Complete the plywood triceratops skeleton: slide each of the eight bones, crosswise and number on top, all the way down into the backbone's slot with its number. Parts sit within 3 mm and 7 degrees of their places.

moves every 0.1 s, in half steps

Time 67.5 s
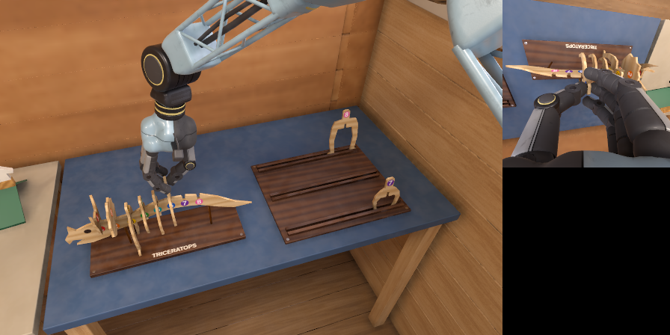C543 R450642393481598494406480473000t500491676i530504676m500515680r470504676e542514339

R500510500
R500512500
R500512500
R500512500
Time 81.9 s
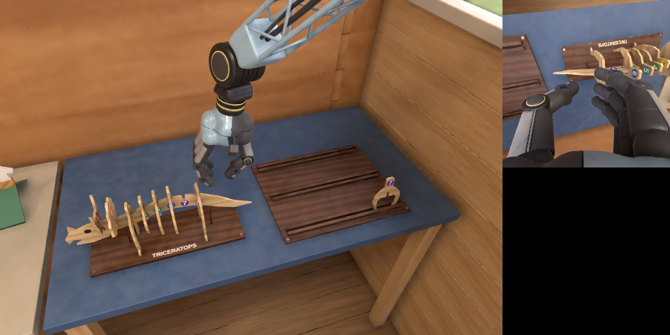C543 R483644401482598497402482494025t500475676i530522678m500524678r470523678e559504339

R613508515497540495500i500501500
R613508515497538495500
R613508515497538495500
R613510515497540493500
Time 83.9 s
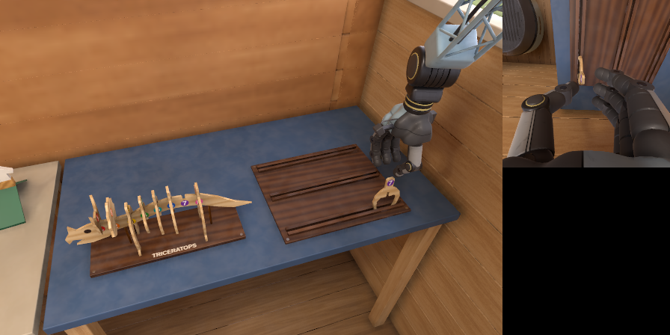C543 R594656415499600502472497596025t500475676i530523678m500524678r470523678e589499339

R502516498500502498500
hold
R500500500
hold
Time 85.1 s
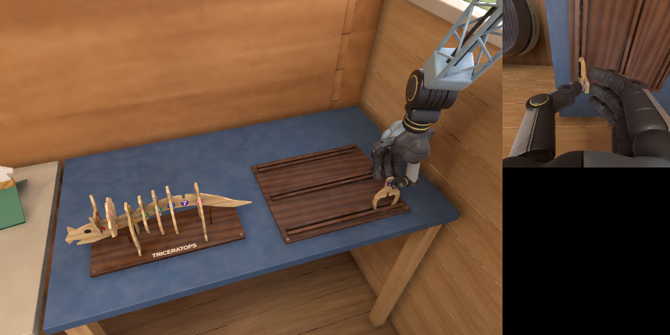C543 R594666414498600505473495596010t500481676i530515678m500515678r470517678e591503343

R501502494t500504500i500495500m500495500r500496500
R501500494t500504500i500495500m500495500r500496500
R501498494t500504500i500495500m500495500r500495500
Rt500499500i500496500m500500499r500495500
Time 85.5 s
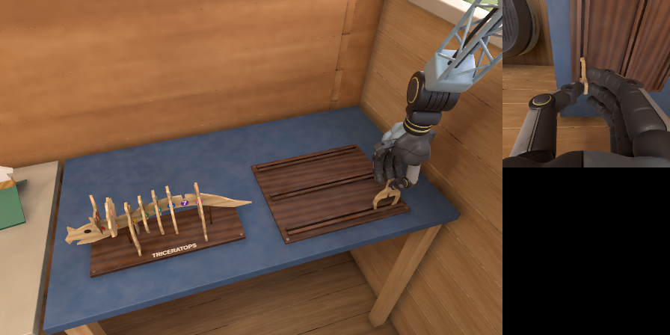C543 R595667413498600505473494596003t500485676i530509678m500511679r470512678e591503343

Rm500500499r500495500
Rt500503499i500499500m500497499r500500499
Rt500508498i500498499m500495499r500499499
Rt500512496i500496498m500493498r500498498
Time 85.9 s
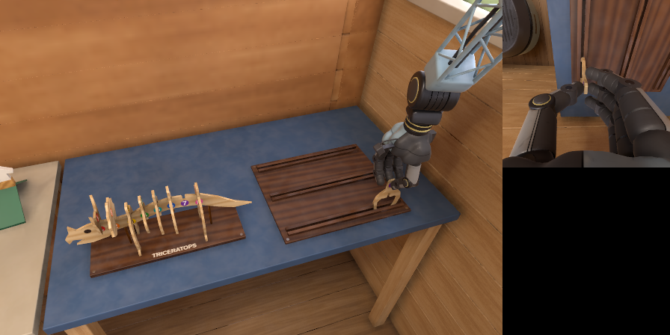C543 R595667413498600505473494596003t500485676i530507678m500511678r470509677e591503342

Rt500512495m500492497r500497498
R500498500t500510496i500496498m500490497r500496499
R500484500m500489496
R496468501
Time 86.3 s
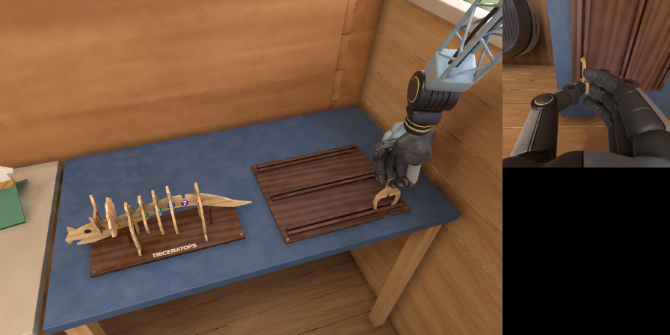C543 R595666413498600505473494596001t500488675i530502676m500512679r470505676e591502342

R476454500500492500500
R452450497502484502500
R422450492502474502500
R403456487502468502500
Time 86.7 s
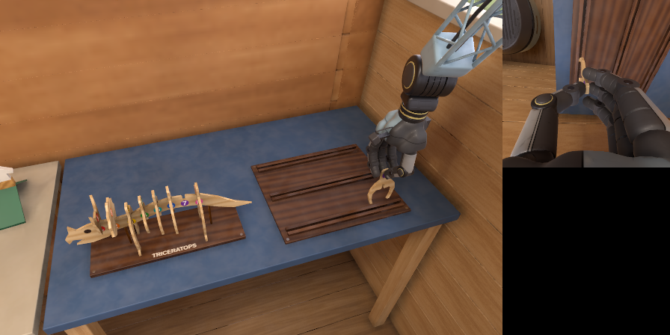C543 R586656412496600506463493593001t500488675i530502676m500512679r470505676e589496336

R391460486502464502500
R389462485499464504500
R391460486499464504500
R389462485501464504500
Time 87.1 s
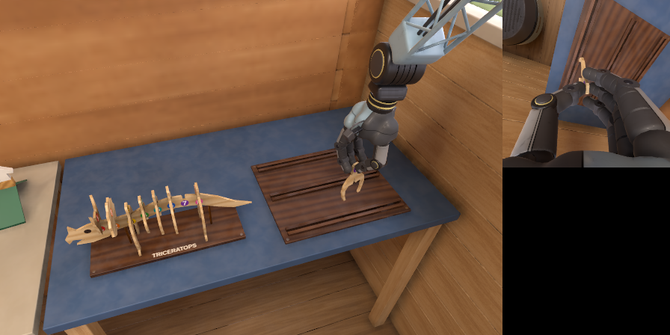C543 R563648409493600505441492580001t500488675i530502676m500512679r470505676e583491331

R389462485501464504500t500508497m500487495
R391460486501464504500
R393460488501464504500
R389462487501464504500
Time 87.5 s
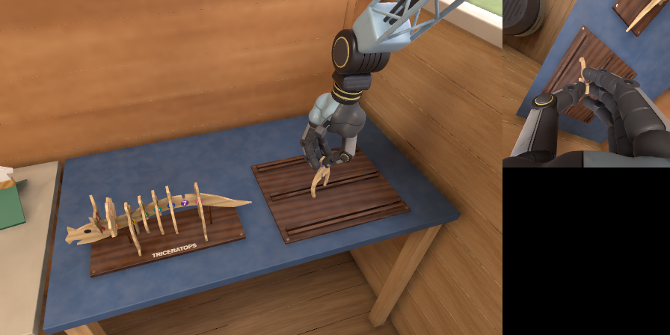C543 R544641407490599505425489565001t500488675i530502676m500512679r470505676e578489327

R389460487501464504500
R391462486501464504500
R391460488501464504500
R391462486501464504500
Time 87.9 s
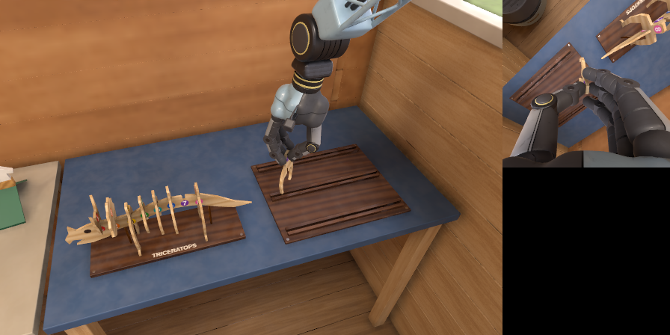C543 R518632403486599503410487541001t500488675i530502676m500512679r470504676e572488326

R391462488501464504500
R393462488501464504500
R391460486501464504500
R389462485501464504500
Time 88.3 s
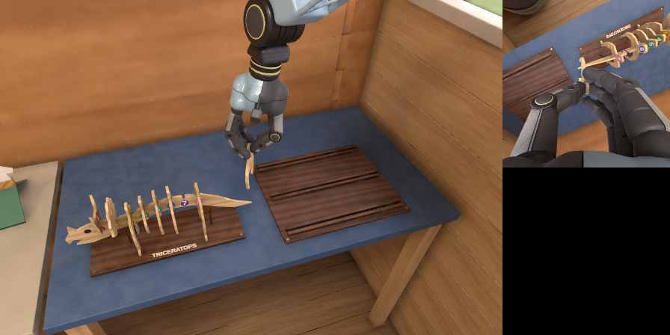C543 R498625401484599500403484519001t500488675i530502676m500512679r470504676e567490327

R389466485501464504500e458518508
R389472487501464504500
R387490485501464504500
R393512486501464504500
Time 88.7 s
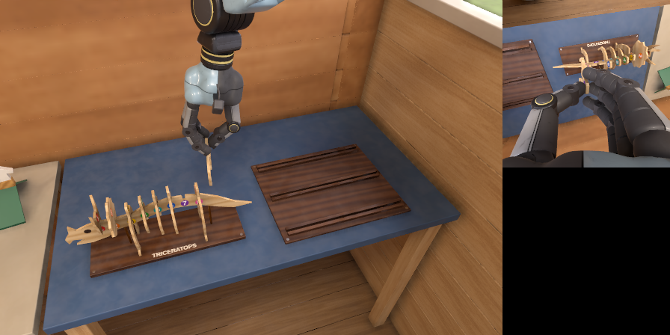C543 R472618398482598496402482490001t500488675i530502676m500512679r470504676e557495329

R413550489501470504500
R434578492502478502500
R464594497502488502500t500507497i500499500m500486494
R484590500
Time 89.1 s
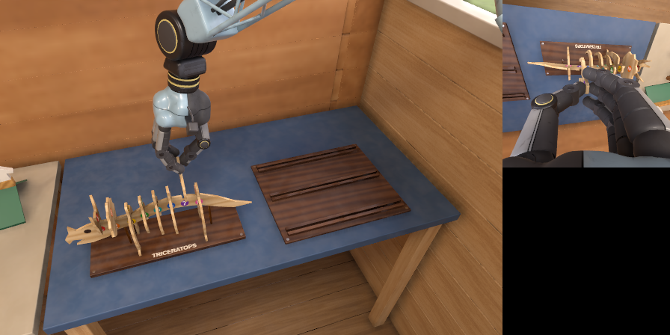C543 R458632396482598493406481474001t500488675i530502676m500512679r470504676e548507336

R500568500
R504542501
R502518498
hold
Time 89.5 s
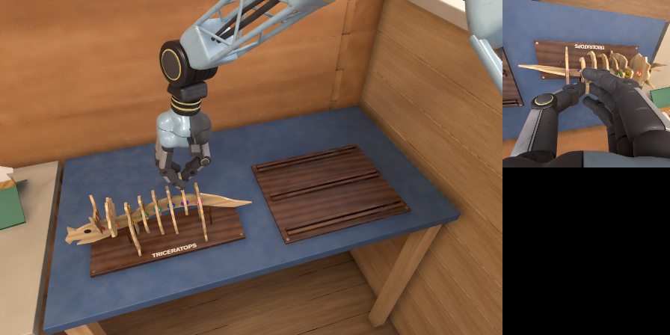C543 R458642396481598494406480473001t500488675i530501676m500512679r470504676e547512339

hold
hold
hold
R500502500500500498500
R498504500501500496500
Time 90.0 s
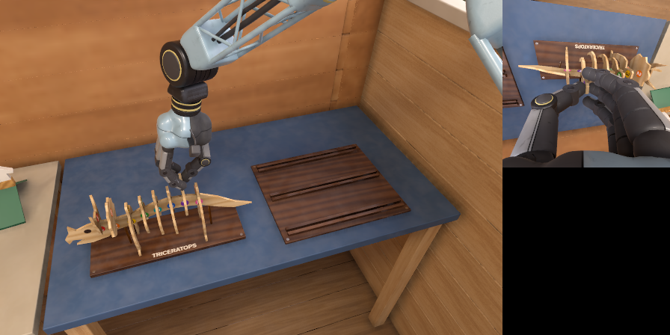C543 R458642396481598494406480473001t500488675i530501676m500512679r470504676e546512339

R498508500
R498510498
R502512500
R502512500
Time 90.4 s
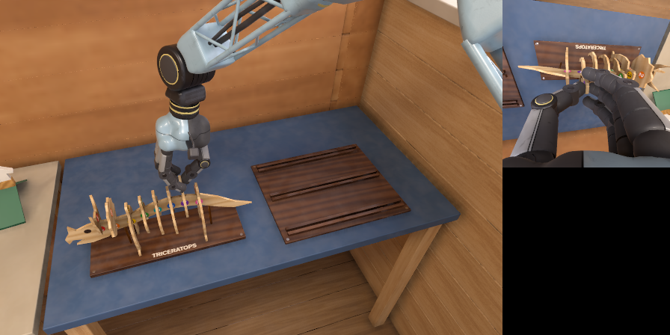C543 R457644396483598494405482473001t500488675i530501676m500512679r470504676e545513339

R500512500
R500512500
R500512500
R502512500t500507498m500485494
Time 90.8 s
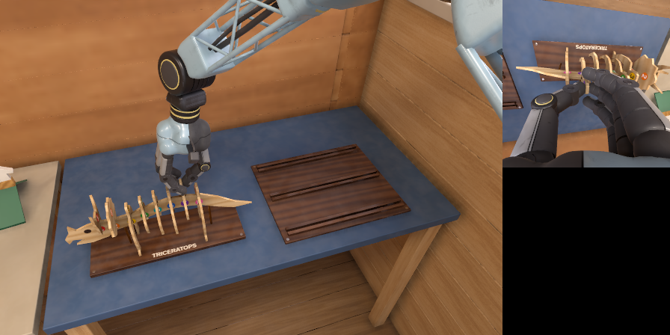C543 R457647396483598494405482473001t500488675i530501676m500512679r470504676e544514340

R502512500
R502510500
R500510500
R500512500
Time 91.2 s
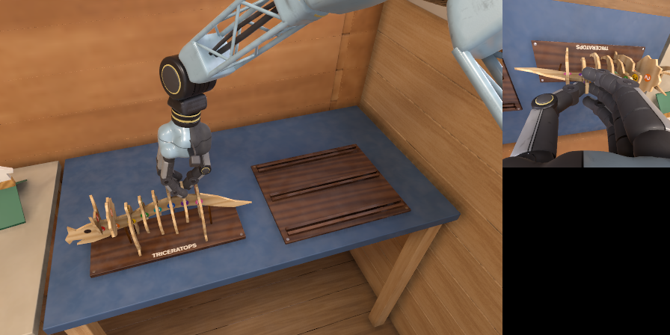C543 R457649396483598494405482473001t500488676i530501676m500511679r470504676e544515341

R500510500
hold
hold
hold
R500502500t500505498m500491496r500499500
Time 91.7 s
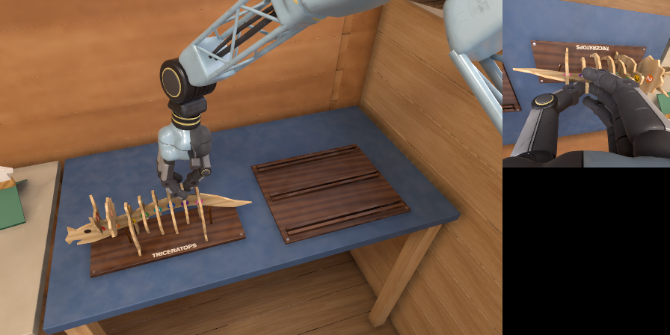C543 R457650396483598494405482473001t500488676i530501676m500511679r470504676e544516341

R500504500t500501500m500498500r500499500
Rt500499500i500501500m500501500r500501500
hold
R502498498t500498500i500502500m500500499r500503500
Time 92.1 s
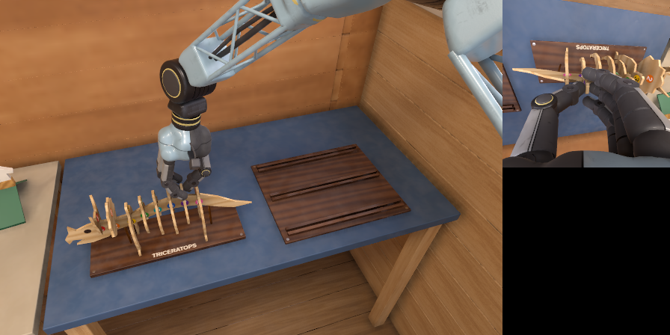C543 R457651396483598494405482473004t500487676i530502676m500514680r470505676e544516341

R502494498i500502500m500501499
R500480500t500495499i500505500m500504499r500505500
R500468500t500492499i500513501m500507499r500510501
R500446500t500490500i500517502m500508500r500513502
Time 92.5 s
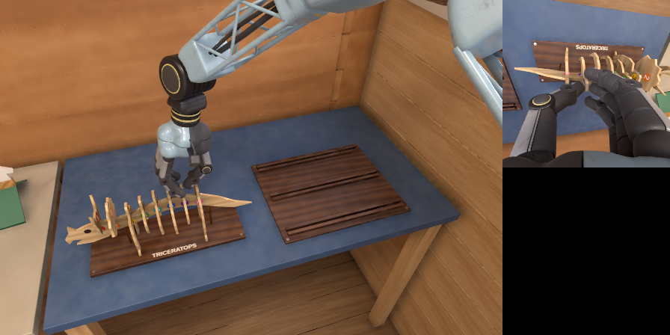C543 R457647396483598494405482473010t500483676i530507676m500516678r470510676e544514340

R500428500t500489500i500518502m500509500r500515502
R500410500t500488500i500516502m500510500r500514501
R500402500t500488500i500514501m500511500r500514501
R500402498t500487500i500513500m500512499r500513500
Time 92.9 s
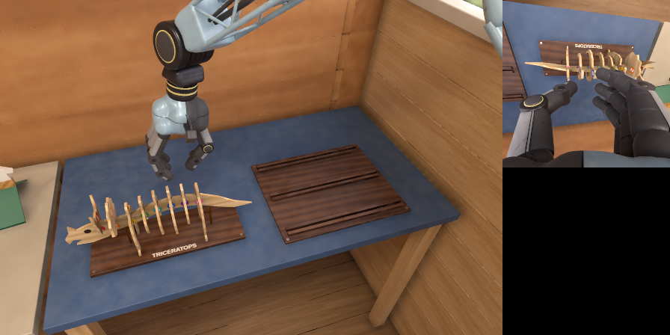C543 R458631396482598494405482473034t500470676i530527678m500528678r470526678e548506336

R500412500t500487500i500513500m500512500r500513500
R500434500i500510500m500510500r500510500
R500456500m500506500
R500478500
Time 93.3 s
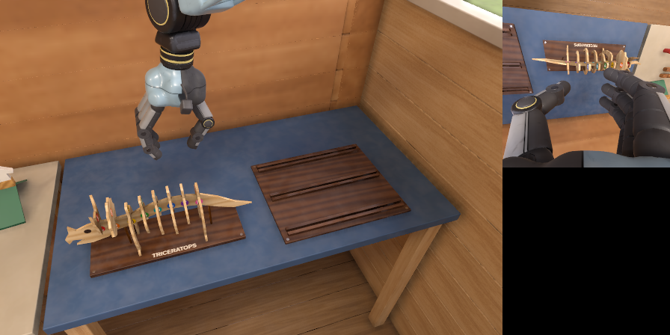C543 R458616396483598494405482473058t500458676i530539678m500540678r470539678e550501332

R500492500
hold
hold
hold
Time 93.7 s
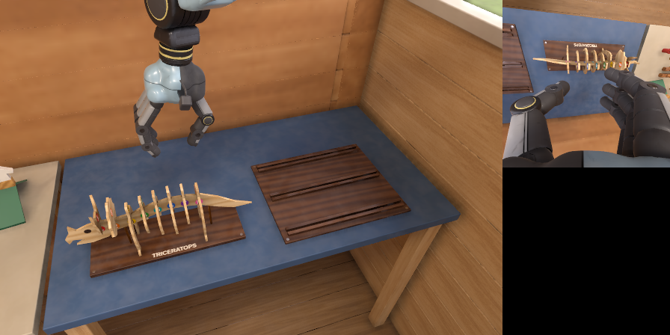C543 R457615396483598494405482473060t500457676i530540678m500540678r470540678e550500331

hold
hold
hold
hold
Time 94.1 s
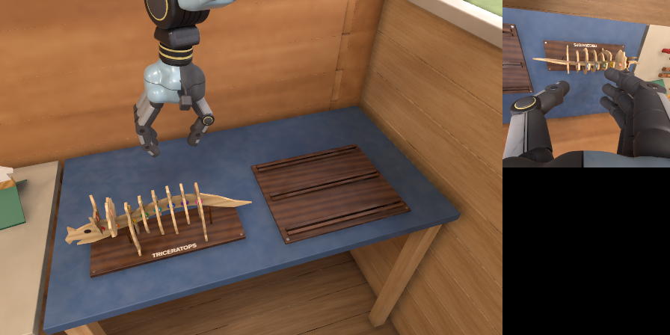C543 R457615396483598494405482473060t500457676i530540678m500540678r470540678e550500331

hold
hold
hold
hold
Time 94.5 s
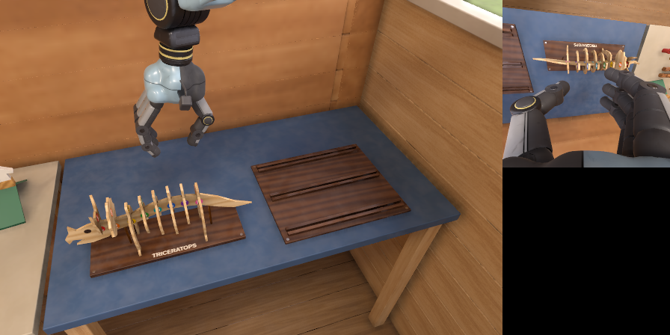C543 R457615396483598494405482473060t500457676i530540678m500540678r470540678e550500331

done
